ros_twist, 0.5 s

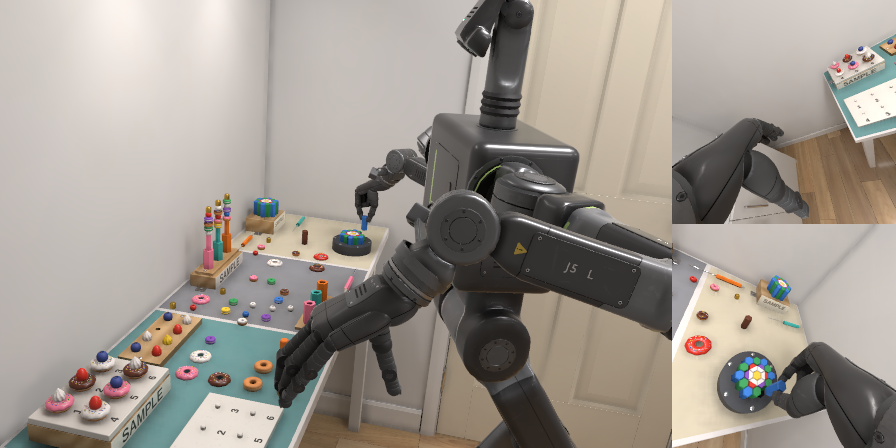R 84 -745 903, 0 0 -100, 68 -74 0, 4, tips 15 32 124, 16 59 126, 7 45 63, -10 42 56, -22 42 51. L 276 439 1113, 0 0 -100, -100 0 0, 96, tips 15 12 123, 21 -106 124, 4 -106 125, -13 -107 122, -28 -104 102. Base. Camera 353 1010 1503, -10 -94 -33, -99 8 7

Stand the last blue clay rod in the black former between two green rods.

right_twist: {linear: {x: 0.001, y: -0.003, z: -0.028}, angular: {x: 0.06, y: -0.01, z: 0.00}}
right_gripper: {position: 0.000}
right_thumb: {thumb_x: 0.000, thumb_y: 0.000, thumb_z: 0.000}
right_index: {index_x: 0.000, index_y: 0.000, index_z: 0.000}
right_middle: {middle_x: 0.000, middle_y: 0.000, middle_z: 0.000}
right_ring: {ring_x: 0.000, ring_y: 0.000, ring_z: 0.000}
right_little: {little_x: 0.000, little_y: 0.000, little_z: 0.000}
left_twist: {linear: {x: 0.000, y: 0.000, z: 0.000}, angular: {x: 0.00, y: 0.00, z: 0.00}}
left_gripper: {position: 0.096}
left_thumb: {thumb_x: 0.000, thumb_y: 0.000, thumb_z: 0.000}
left_index: {index_x: 0.000, index_y: 0.000, index_z: 0.000}
left_middle: {middle_x: 0.000, middle_y: 0.000, middle_z: 0.000}
left_ring: {ring_x: 0.000, ring_y: 0.000, ring_z: 0.000}
left_little: {little_x: 0.000, little_y: 0.000, little_z: 0.000}
cmd_vel: {linear: {x: 0.000, y: 0.000}, angular: {z: 0.000}}
